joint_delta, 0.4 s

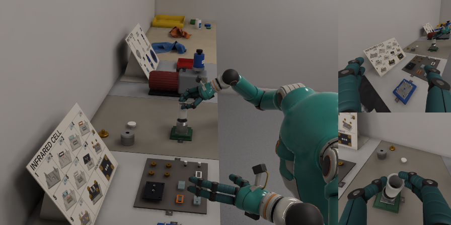R joints 19 62 33 140 49 -81 111, 489 -395 162, 83 -3 -56, 10 -97 20, 28, tips 0 -24 145, 12 16 145, -12 27 147. L joints 33 57 53 113 -69 80 -131, 460 369 314, 65 -75 -16, -75 -59 -29, 126, tips 0 75 145, 12 -74 147, -12 -74 147. Torso joints 366. Base. Camera 604 1105 869, -3 -89 -45, -100 2 3

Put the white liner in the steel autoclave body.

R477476467505455532500485t500509498i500500500m500489497 B500500500
